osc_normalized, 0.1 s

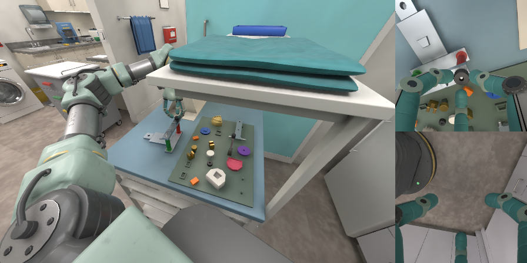R 233 -440 56, 0 0 -100, -3 -100 0, 70, tips 0 -43 147, 38 22 147, -37 21 147. L 482 436 128, 0 0 -100, 89 45 0, 25, tips 0 21 146, 18 -10 147, -18 -10 147. Base. Head 34 40. Camera 94 48 477, 63 43 -65, 56 -83 0

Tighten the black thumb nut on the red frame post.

[0.000, 0.000, 0.000, 0.000, 0.000, 0.000, 0.01, 0.000, 0.000, 0.000, 0.000, 0.000, 0.000, 0.000, 0.000, 0.000, 0.000, 0.000, 0.000, 0.001, 0.001, 0.310, 0.65, 0.000, 0.000, 0.000, 0.000, 0.000, 0.000, 0.000, 0.000, 0.000, 0.000, 0.000, 0.000, 0.000, 0.000]
